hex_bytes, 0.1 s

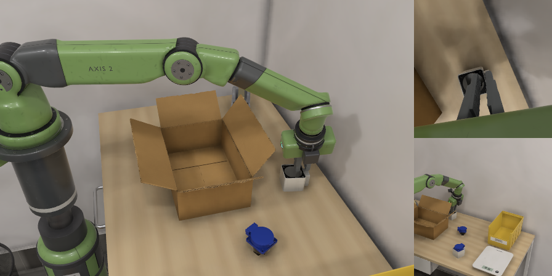R 230 641 717, 8 95 30, 99 -10 5, 13. Camera 682, 0 61 80, 100 0 0

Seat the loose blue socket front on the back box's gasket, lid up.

8138017C280D801804DFF
